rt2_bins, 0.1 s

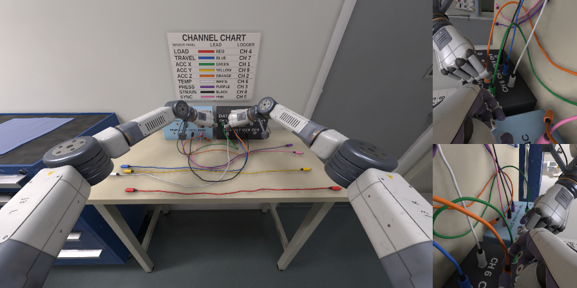R 806 -83 95, 74 12 -66, -16 99 0, 1, tips 16 36 105, 19 59 109, 7 45 63, -10 43 56, -22 42 51. L 809 50 94, 74 1 -67, -2 100 0, 10, tips 18 -29 106, 18 -64 107, 7 -43 74, -10 -40 66, -22 -39 60. Base. Head 0 34. Camera 136 0 432, 83 0 -55, 0 -100 0

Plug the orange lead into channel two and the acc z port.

0 130 128 128 128 128 128 255 128 128 128 128 128 128 128 128 128 128 128 128 128 128 128 128 128 128 128 128 128 230 128 128 128 128 128 128 128 128 128 128 128 128 128 128 128 128 128 128 128 128
